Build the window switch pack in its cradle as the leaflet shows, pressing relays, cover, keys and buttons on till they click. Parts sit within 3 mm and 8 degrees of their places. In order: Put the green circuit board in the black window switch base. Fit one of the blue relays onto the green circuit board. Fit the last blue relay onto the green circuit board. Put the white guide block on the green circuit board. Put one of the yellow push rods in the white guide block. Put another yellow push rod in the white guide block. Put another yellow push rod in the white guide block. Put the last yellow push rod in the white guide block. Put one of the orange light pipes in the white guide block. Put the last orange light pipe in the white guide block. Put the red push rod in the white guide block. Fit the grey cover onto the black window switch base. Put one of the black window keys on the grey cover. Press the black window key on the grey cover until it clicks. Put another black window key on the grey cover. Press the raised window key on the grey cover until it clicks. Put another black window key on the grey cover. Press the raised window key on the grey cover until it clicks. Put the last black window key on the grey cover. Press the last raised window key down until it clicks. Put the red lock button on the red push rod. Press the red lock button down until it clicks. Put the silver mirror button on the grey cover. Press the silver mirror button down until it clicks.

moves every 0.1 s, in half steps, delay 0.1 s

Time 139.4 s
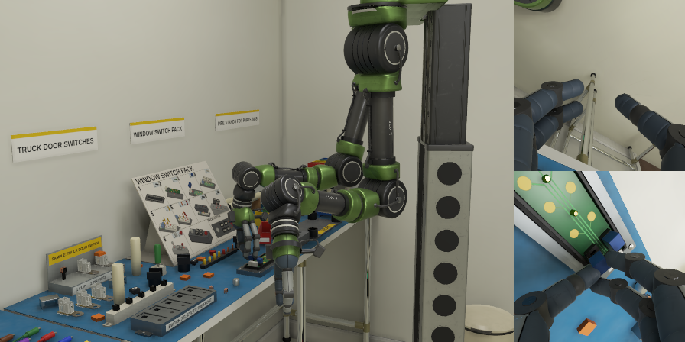C509 R493631655516586451544449426000t500492644i512514647m488497642e572576704 L514623540500600500504500400029t500524645i512477646m488477646e581579611

R504508501
R504510501
R506512501
R506512501
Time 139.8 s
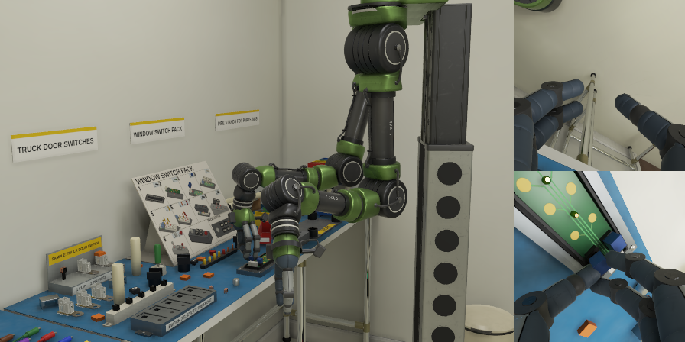C509 R494632655516586451545449426000t500492644i512514647m488497642e572576704 L515623540500600500504500400029t500524645i512477646m488477646e581579611

R506514501500500498500t500519490i500468482
R506516501498500498500
R506518503499500496500
R506520503499500496500
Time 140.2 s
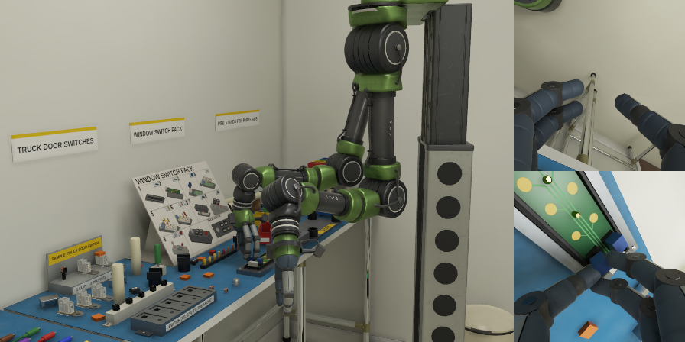C509 R494632655517585450544448427000t500493643i512514647m488497642e571576704 L515623540500600500504500400029t500524645i512477646m488477646e581579611

R508522503499500496500
R508522501499500496500t500523486i500473489
hold
hold
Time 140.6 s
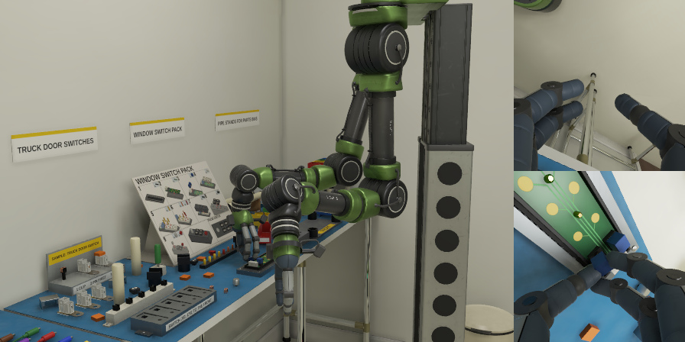C509 R493633655519584449543446428000t500493643i512515646m488497642e570576704 L515623540500600500504500400029t500524645i512477646m488477646e581579611

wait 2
R508512501
R506508501
R504504501
R504500501
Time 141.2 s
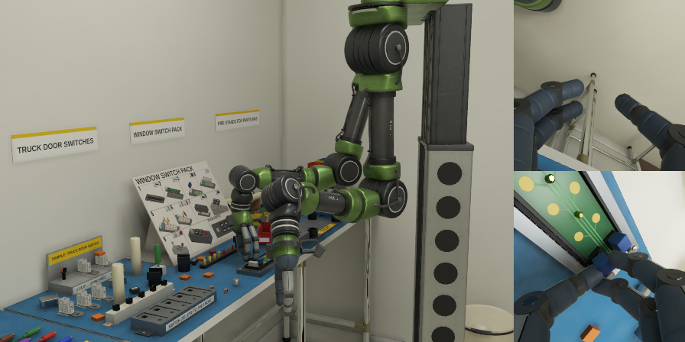C509 R493633655520583448542445428000t500495642i512516647m488498642e570576704 L515623540500600500504500400029t500524645i512477646m488477646e581579611

R502498500
R502496500
hold
hold
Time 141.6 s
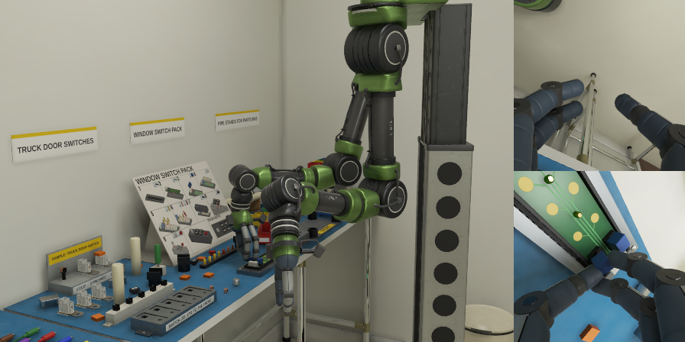C509 R493633655520584449542446428000t500494642i512515648m488497642e570576704 L515623540500600500504500400029t500524645i512477646m488477646e581579611

hold
hold
hold
R502500502500500500500t500512494i500485494m500495497
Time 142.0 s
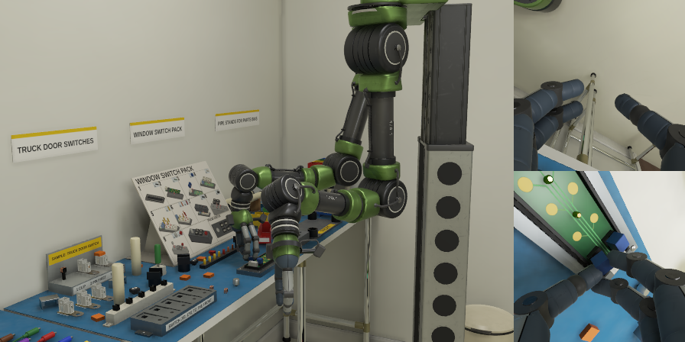C509 R493633655520584449542446427000t500494642i512515648m488497642e570576704 L515623540500600500504500400029t500524645i512477646m488477646e581579611

Rt500499500i500499500m500499500
Rt500499500i500501500m500501500
Rt500498500i500503500m500503500
Rt500498500i500504500m500504500
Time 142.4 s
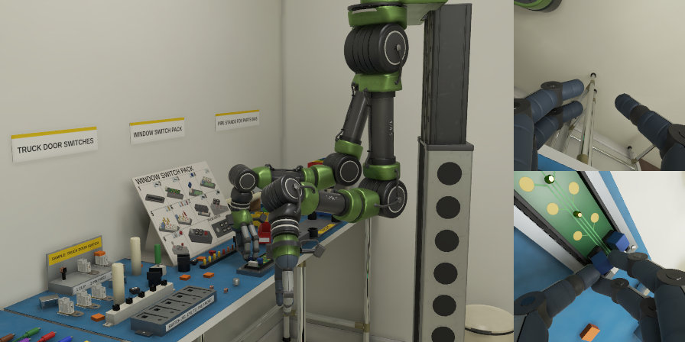C509 R493633656520584449542446427000t500491643i512517648m488499642e570576704 L515623540500600500504500400029t500524645i512477646m488477646e581579611

R502500500t500499499
Ri500503500
Ri500503500
Ri500503500m500501500
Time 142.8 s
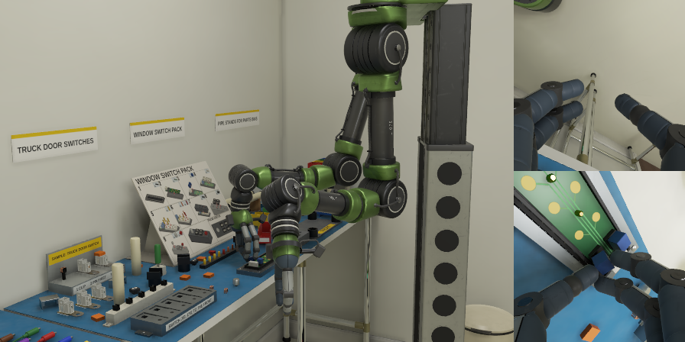C509 R493633656520584449542446427003t500490643i512519648m488502642e570576704 L515623540500600500504500400029t500524645i512477646m488477646e581579611

hold
Ri500502500
R500498502
hold
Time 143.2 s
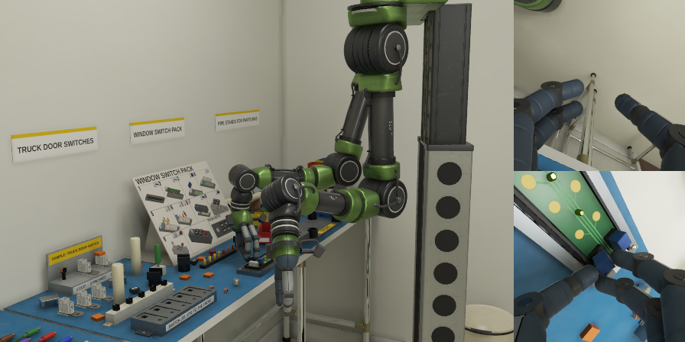C509 R493633655520584449542446427004t500490642i512521647m488502642e570576704 L515623540500600500504500400029t500524645i512477646m488477646e581579611

R500496502
R500490502t500489502i500505500m500515503
R499482504t500488502i500502499m500518503
R500478502502498502500t500488502m500517503
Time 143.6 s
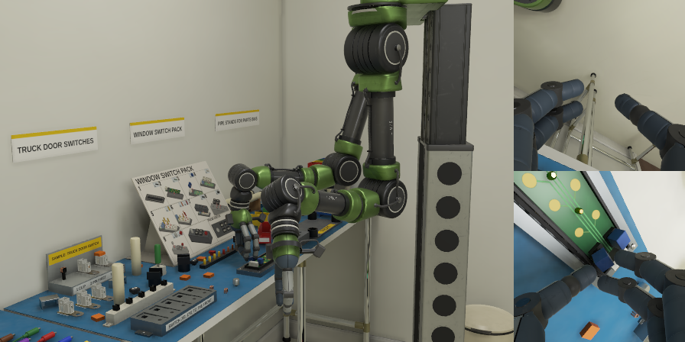C509 R493632656520584449542446427013t500486643i512524648m488509644e569576704 L515623540500600500504500400029t500524645i512477646m488477646e581579611

R502482500504496503500m500510502
R507488497509490508500t500496501i500499500
R509492495512484510500
R513494494518476515500
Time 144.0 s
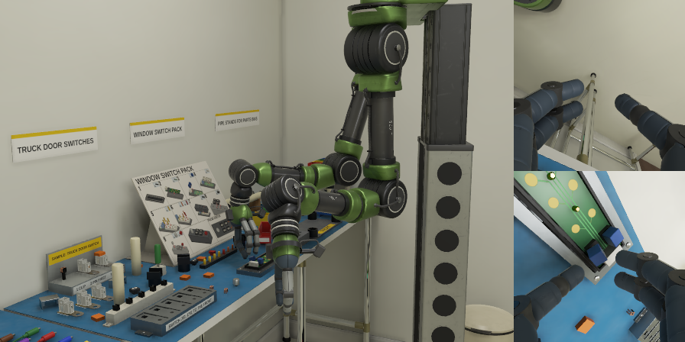C509 R493629656519586453546450427029t500477645i512523647m488522646e569576703 L515623540500600500504500400029t500524645i512477646m488477646e581579611

R515492492522474516500m500501500
R518492491523472518500
R518492491523472518500
R518492491523472518500
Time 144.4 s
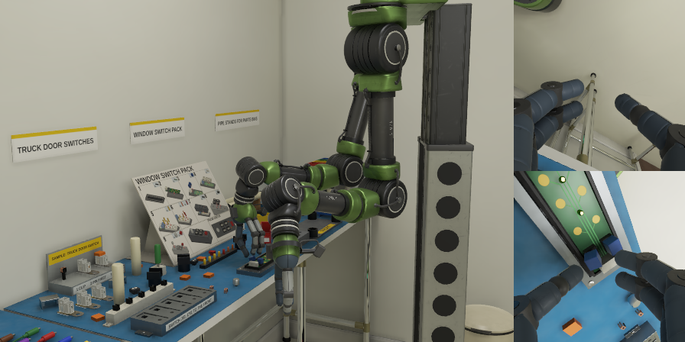C509 R495628654517593468562464430030t500476645i512523647m488522646e572576702 L515623540500600500504500400029t500524645i512477646m488477646e581579611

R518492491523472518500
R518494491523472518500
R518494491523470518500
R517494493523472518500
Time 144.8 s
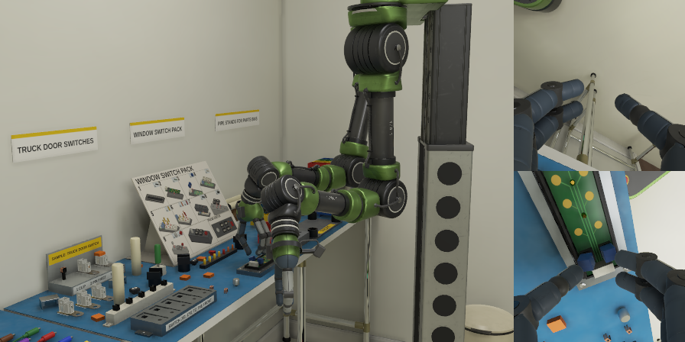C509 R498627653510598484577482439030t500476645i512523647m488523646e575577701 L515623540500600500504500400029t500524645i512477646m488477646e581579611

R517494493519474517500
R515494494516480515500
R511496496512486510500
R509498497509490506500
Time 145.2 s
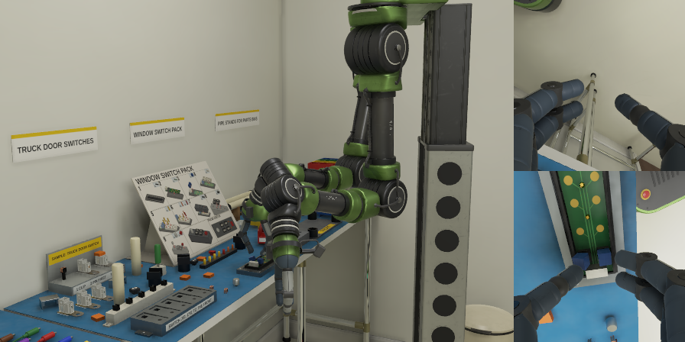C509 R500626652503600496586496449030t500476645i512523647m488523646e579577701 L515623540500600500504500400029t500524645i512477646m488477646e581579611

R504498499
hold
hold
R502504502
R502508502
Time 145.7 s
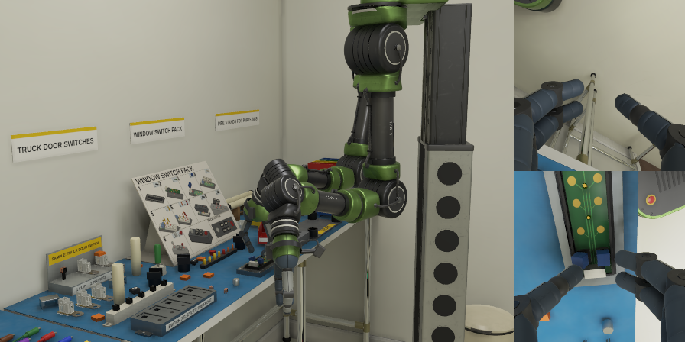C509 R501626651500600500588500453030t500476645i512523647m488523646e580577701 L514623540500600500504500400029t500524645i512477646m488477646e581579611

R502512502
R502512502
R502512502
R504514503
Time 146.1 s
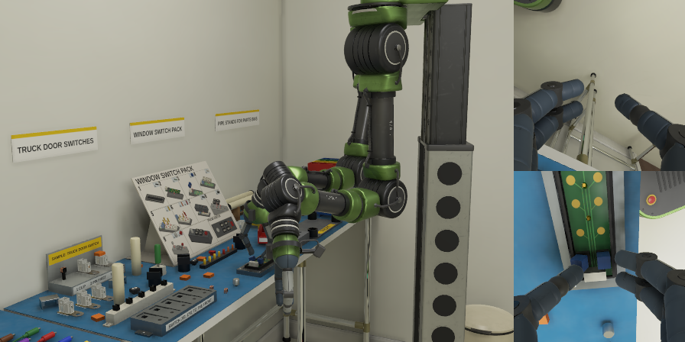C509 R501628652500600500588500453030t500476645i512523647m488523646e580578701 L515623540500600500504500400029t500524645i512477646m488477646e581579611

R504514503
R506516501
R506522501
R508528501
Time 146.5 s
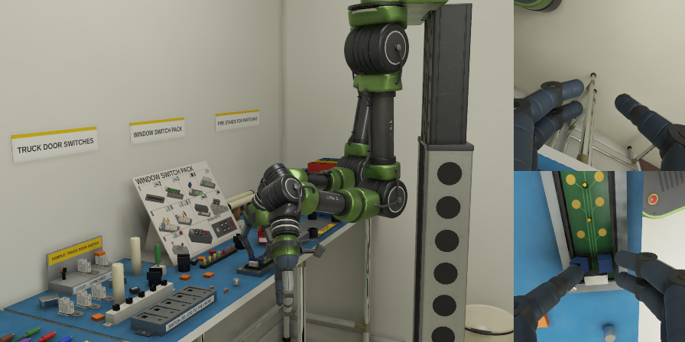C509 R500629652499600500588501453030t500476645i512523647m488523646e580577701 L515623540500600500504500400029t500524645i512477646m488477646e581579611

Rt500501501
Rt500501502
hold
Rt500505502
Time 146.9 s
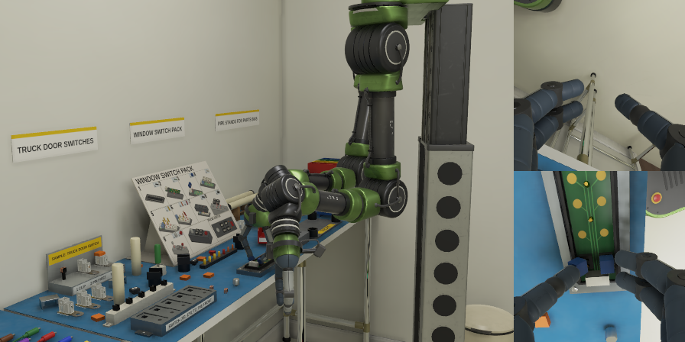C509 R500630652497600501588503452033t500473645i512523647m488523646e580578701 L515623541500600500504500400029t500524645i512477646m488477646e581579611

hold
R512522500497498493500t500506501
hold
R510524500t500507500
R510526500t500508500
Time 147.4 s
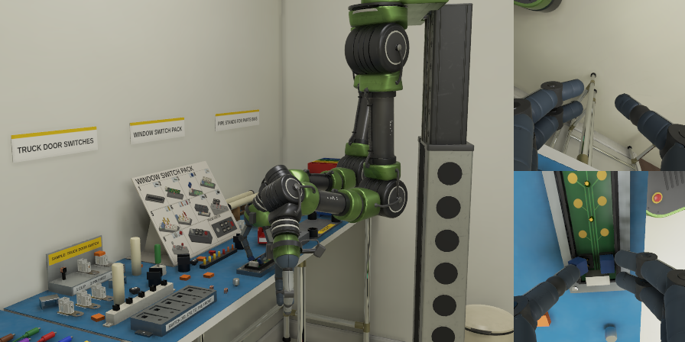C509 R500630652497600501588503453033t500473646i512523647m488523646e581578701 L515623541500600500504500400029t500524645i512477646m488477646e581579611

R512530500
R516536499t500509500
R519536497
R521536495t500510500
R523536494t500511499
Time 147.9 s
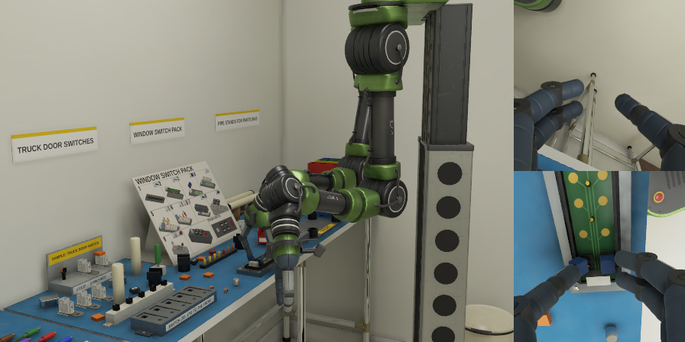C509 R500630652496600501588504453033t500473646i512523647m488523646e581578701 L515623541500600500504500400029t500524645i512477646m488477646e581579611

R523536494t500512499
Rt500513498
Rt500515498
R519536497t500517498
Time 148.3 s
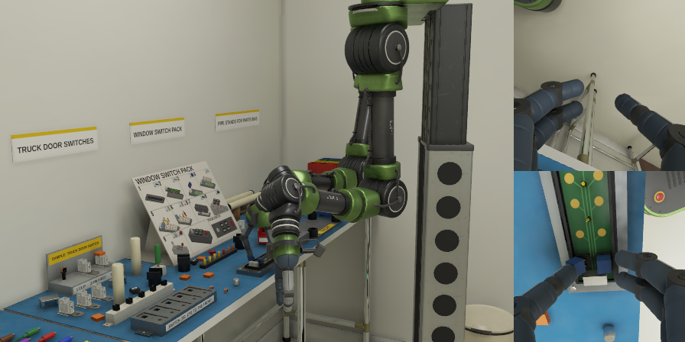C509 R501630651495600501588505453036t500470647i512523647m488523646e581578701 L515623541500600500504500400029t500524645i512477646m488477646e581579611

Rt500518497
Rt500519497
Rt500520497
Rt500521496
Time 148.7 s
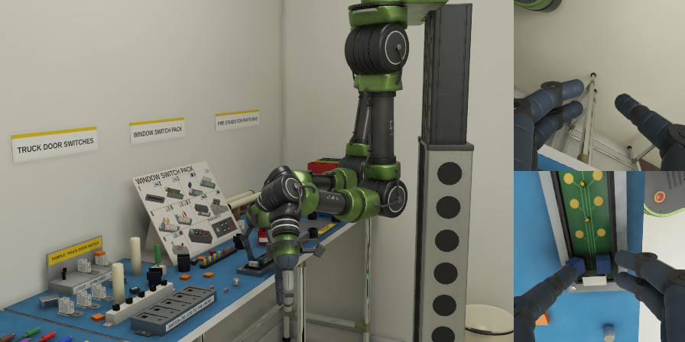C509 R501630651495600502588505453036t500470646i512523647m488523646e581578701 L515623541500600500504500400029t500524645i512477646m488477646e581579611

Rt500522496
R521538497t500523495
R521540495t500524495
Rt500525495
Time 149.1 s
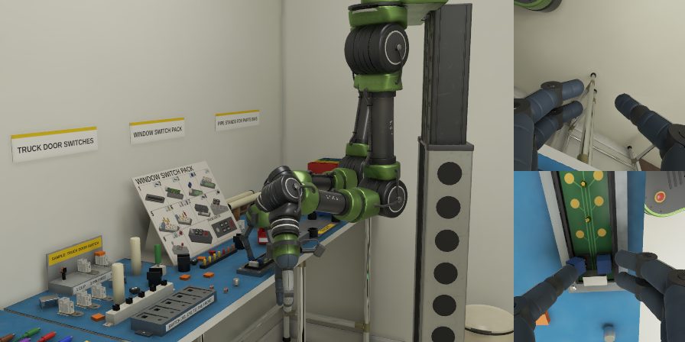C509 R501630651495600502588506453035t500471646i512523647m488523646e581578701 L515623541500600500504500400029t500524645i512477646m488477646e581579611

Rt500526494
Rt500527494
hold
Rt500527494
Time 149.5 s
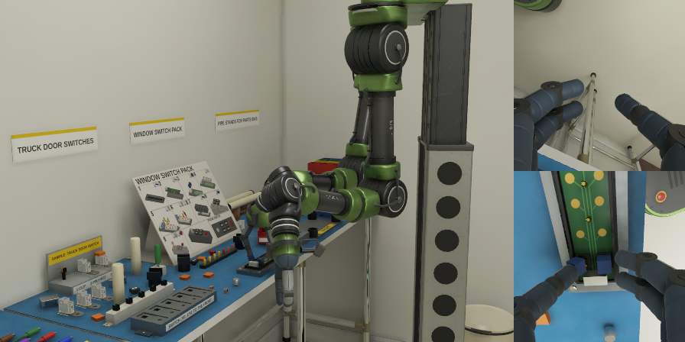C509 R501630651494600502588506453035t500471646i512523647m488523646e582578701 L515623541500600500504500400029t500524645i512477646m488477646e581579611

Rt500527493
R523542496t500527493
hold
R523544496t500527493
R523546496
Rt500527493
Rt500527493
hold
Rt500527493
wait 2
R538570492491498478500
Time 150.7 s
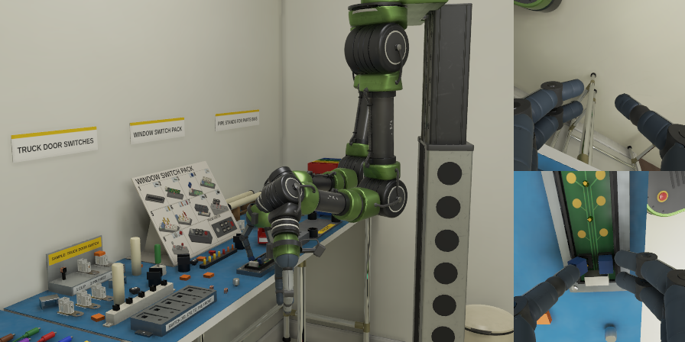C509 R501630652493600502588507453033t500472646i512523647m488523646e582578701 L515623541500600500504500400029t500524645i512477646m488477646e581579611

R549590488490498472500
R500500498500500500500t500526493i500502500m500502500
hold
hold
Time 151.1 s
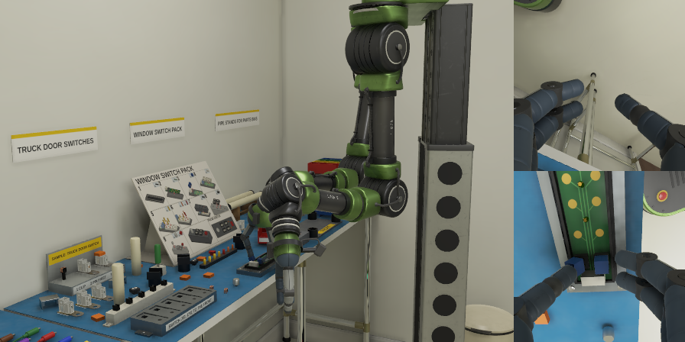C509 R501630651491600503588509453031t500476645i512524647m488523646e582578701 L515623541500600500504500400029t500524645i512477646m488477646e581579611

hold
Rt500494503
Rt500482506
Rt500480506
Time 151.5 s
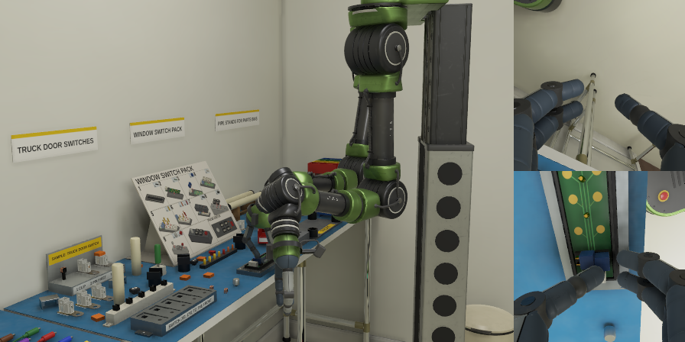C509 R500630651493600502588507453015t500493641i512525647m488524646e582578701 L515623540500600500504500400029t500524645i512477646m488477646e581580610

Rt500484503
Rt500489502i500498500m500498500
R502502500t500492502
R504498501
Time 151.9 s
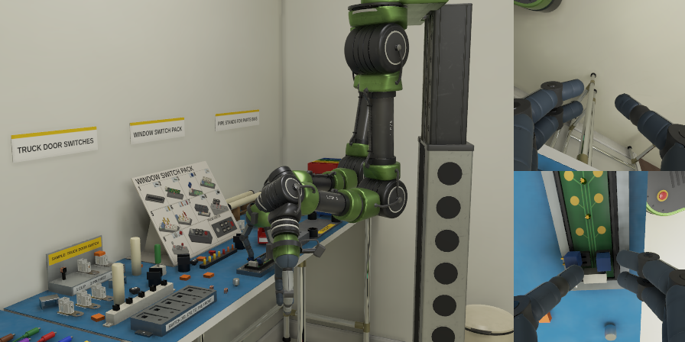C509 R500630651493600502588507452032t500475645i512524647m488524646e582578701 L515623540500600500504500400029t500524645i512477646m488477646e581579610

R504494501
R504490503t500500501
R502490502t500503499
R502490502t500504499
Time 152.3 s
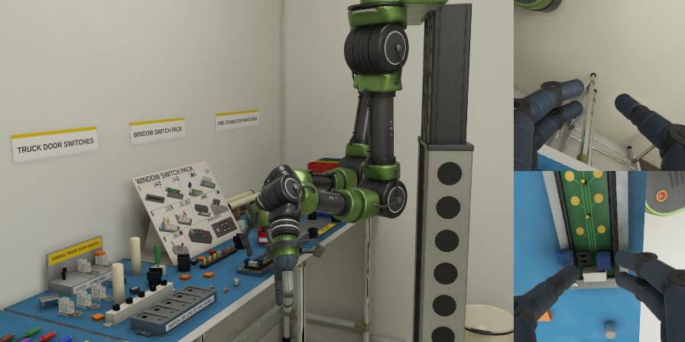C509 R500629651494600502588507453034t500472647i512523647m488523646e582578701 L514623540500600500504500400029t500524645i512477646m488477646e581579610

R506488501497500495500
R514484500494498487500
R514486500494498485500
R510492502496498489500
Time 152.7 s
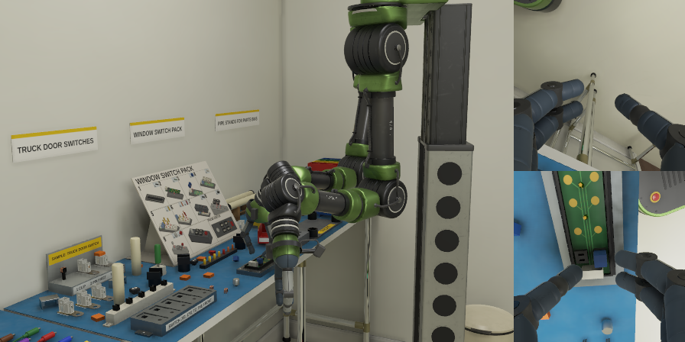C509 R502627651498600500588502453031t500475646i512523647m488523646e581578702 L515623540500600500504500400029t500524645i512477646m488477646e581579611

hold
hold
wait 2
R499498508498508500500t500505500i500495500m500496500
R495496515498516500500t500508498i500494499m500495499
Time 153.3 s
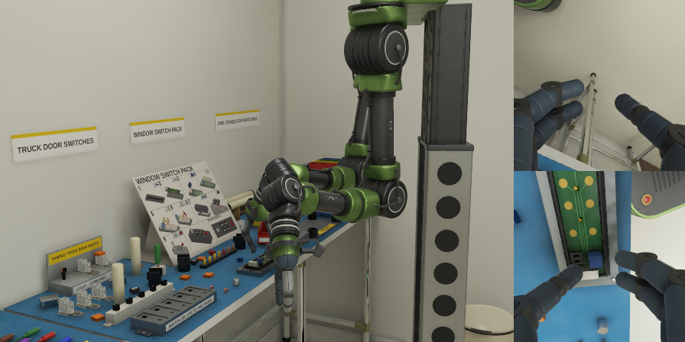C509 R502626651502600499588498453031t500475646i512523647m488523646e581578701 L515623540500600500504500400029t500524645i512477646m488477646e581579611

R490494523496526499500t500503500i500497500m500497500
R487492528496534501500t500508497i500494498m500494498
R484494534495540503500t500515494i500487496m500488496
R482496535497542504500t500502500i500497500m500498500
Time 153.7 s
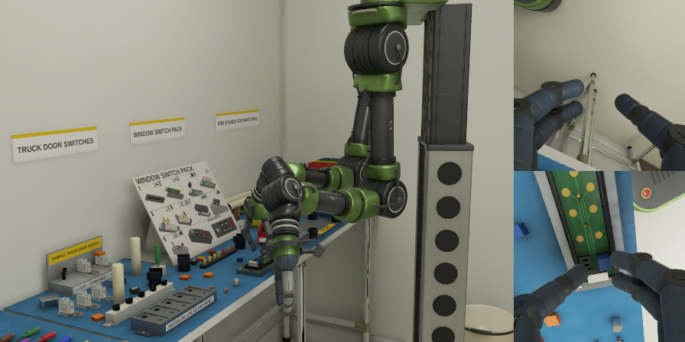C509 R501625654501600496581497442020t500481645i512518646m488518646e580578702 L515623540500600500504500400029t500524645i512477646m488477646e581579611

R482500535498544502500t500494503i500504502m500504502
R482502535498544502500
R484506536495544503500i500505501
R484510536495544503500
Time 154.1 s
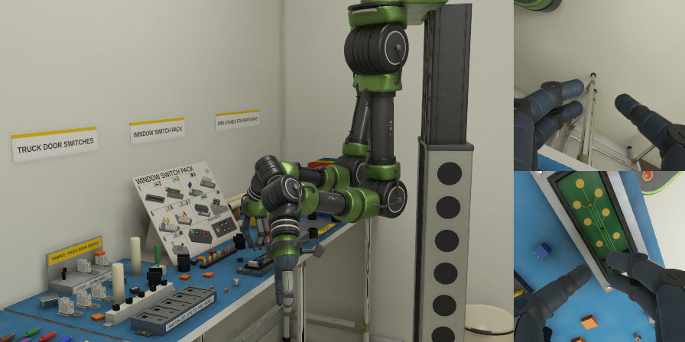C509 R497625660499600494563496422017t500482645i512516647m488517646e578577701 L515623540500600500504500400029t500524645i512477646m488477646e581579611

R482514535495544503500
R482516535498544502500
R482518535498544502500
R482520535498542502500
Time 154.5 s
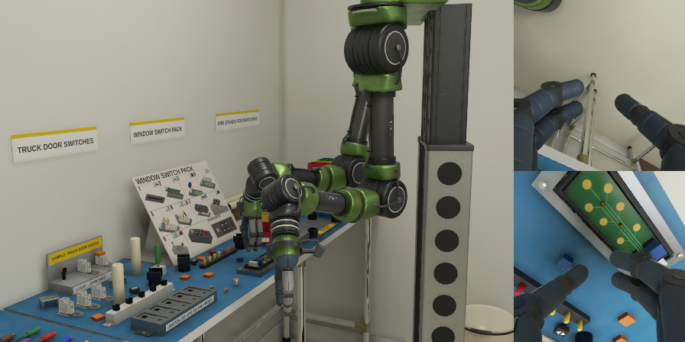C509 R494627666495600492542495410021t500481646i512518647m488518647e575577702 L515623540500600500504500400029t500524645i512477646m488477646e581579611

R484522534495542503500
R485522532495538503500
R489520527498532502500
R493514519500522502500
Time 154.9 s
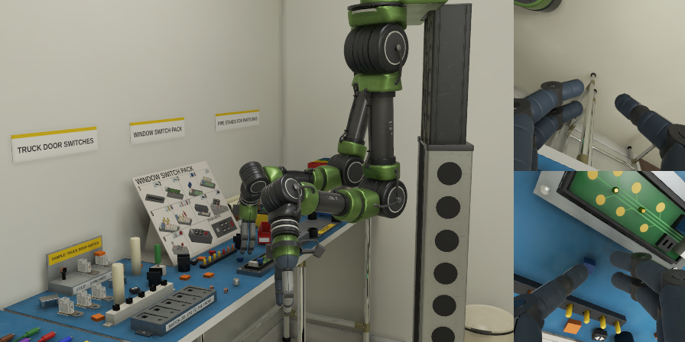C509 R490631672492599492514493401021t500481646i512518647m488518647e573576702 L515623540500600500504500400029t500524645i512477646m488477646e581579611

R496508510500512502500
hold
R502500502500502500500
hold
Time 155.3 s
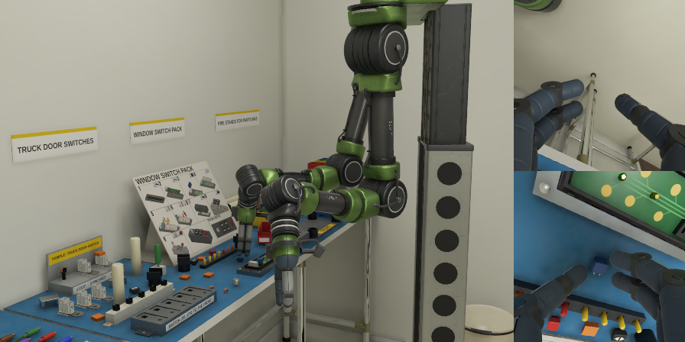C509 R489633675490599492504493400021t500481646i512518647m488518647e572576702 L515623540500600500504500400029t500524645i512477646m488477646e581579611

hold
R502506500498496500500
R502512500498492498500
R502518500498492498500
R500518500500492498500
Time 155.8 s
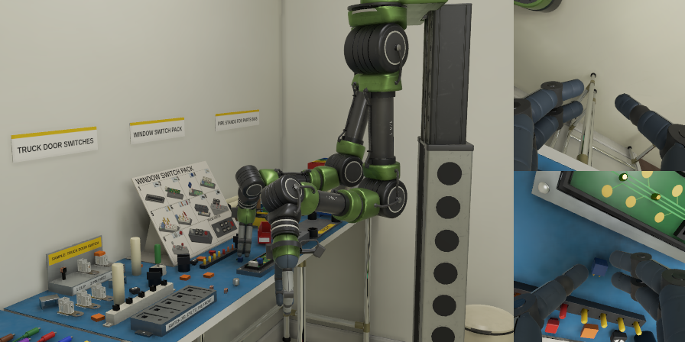C509 R489634675490599492505492400021t500481646i512518647m488518647e571576702 L515623540500600500504500400029t500524645i512477646m488477646e581579611

R502520500
R502518500
R502512502
hold
